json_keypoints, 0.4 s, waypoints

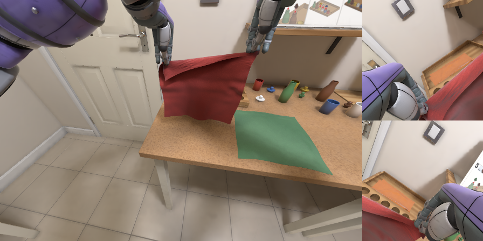R 577 -113 285, 14 0 -99, 99 -3 14, 0, tips 14 51 120, 23 52 124, 4 56 126, -12 49 122. L 583 104 245, 14 -1 -99, -99 3 -14, 0, tips 15 -47 121, 17 -57 126, 4 -55 124, -12 -51 122. Base. Head 8 42. Camera 214 12 361, 74 10 -67, 14 -99 0
{"right": {"points": [560.2, -113.2, 403.8, 567.1, -112.7, 283.6, 586.9, -113.2, 286.4], "thumb": [14.4, 50.7, 120.0], "index": [22.8, 52.0, 124.4], "middle": [3.7, 55.9, 125.5], "ring": [-12.4, 49.3, 121.9]}, "left": {"points": [566.5, 104.6, 363.4, 573.5, 104.2, 243.1, 593.3, 103.7, 246.0], "thumb": [14.6, -46.7, 121.4], "index": [16.6, -57.3, 125.5], "middle": [3.9, -54.8, 124.2], "ring": [-12.5, -50.6, 121.9]}, "base": [0.0, 0.0, 0.000], "head": [0.139, 0.734]}

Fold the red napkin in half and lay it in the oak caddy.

{"right": {"points": [542.8, -104.2, 401.6, 546.9, -104.1, 281.3, 566.7, -104.6, 283.6], "thumb": [18.7, 68.7, 110.3], "index": [19.6, 36.9, 117.7], "middle": [4.9, 46.0, 120.6]}, "left": {"points": [550.4, 112.9, 360.4, 554.5, 112.6, 240.1, 574.4, 112.1, 242.4], "thumb": [18.9, -69.5, 109.1], "index": [19.5, -37.4, 117.3], "middle": [4.6, -47.9, 120.6], "ring": [-12.5, -51.4, 121.8]}, "base": [0.1, 0.0, 0.000]}
